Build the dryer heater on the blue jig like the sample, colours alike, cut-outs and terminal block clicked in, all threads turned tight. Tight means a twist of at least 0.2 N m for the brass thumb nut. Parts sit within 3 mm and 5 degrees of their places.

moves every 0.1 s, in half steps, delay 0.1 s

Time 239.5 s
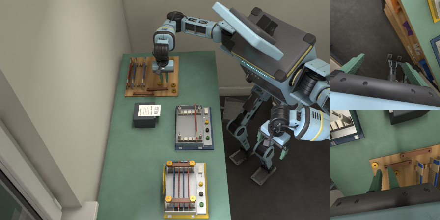C549 R473833596501600500400501504018e494789668 L591812461499600500435499576110e666774451

R436498589
R434500589
R434500589
R434502589
R435512587
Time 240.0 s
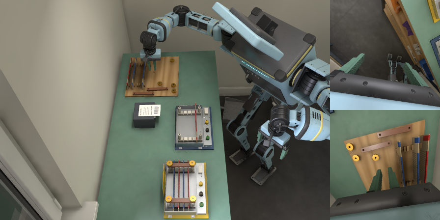C549 R456833620501600500400501504018e502788680 L591812461499600500435499576110e666774451

R442522579
R457536558500502500500
R474546536
R489538515
R499526502
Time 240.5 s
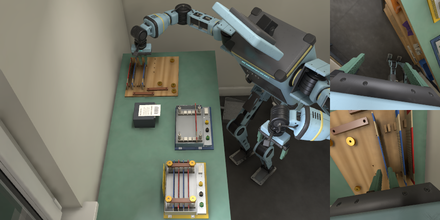C549 R443840639501600500400501505018e505788683 L591812461499600500435499576110e666774451

R500514498
R500508498
hold
hold
R500500500
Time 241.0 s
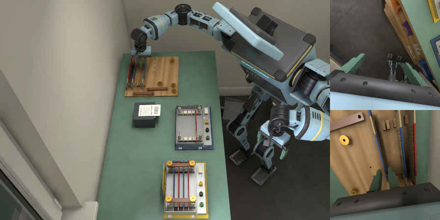C549 R443844639500600500400500505018e505789683 L591812461499600500435499576110e666774451

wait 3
R502514500
R502530500
R502534500
R500530500
R500518500
